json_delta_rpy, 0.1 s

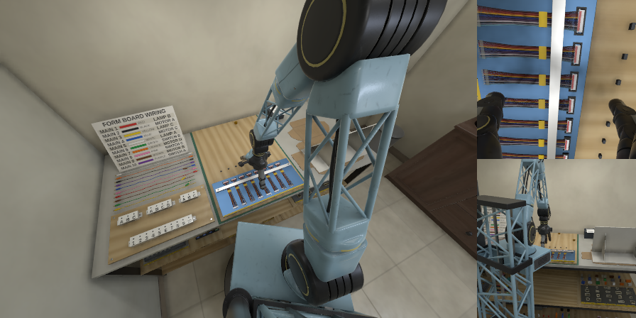R 481 175 74, 0 1 -100, 87 49 0, 152, tips 0 -89 178, 30 116 164, 0 89 179, -30 116 164. Base. Head 7 54. Camera 13 212 828, 59 7 -81, 12 -99 0

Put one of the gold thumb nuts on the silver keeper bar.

{"arm": {"position": {"x": 2.1, "y": -0.7, "z": 0.0}, "rotation": {"roll": 0.0, "pitch": 0.0, "yaw": 0.7}, "thumb": {"thumb_x": 0.0, "thumb_y": 2.6, "thumb_z": 0.3}, "middle": {"middle_x": 0.0, "middle_y": -1.3, "middle_z": -0.4}}}
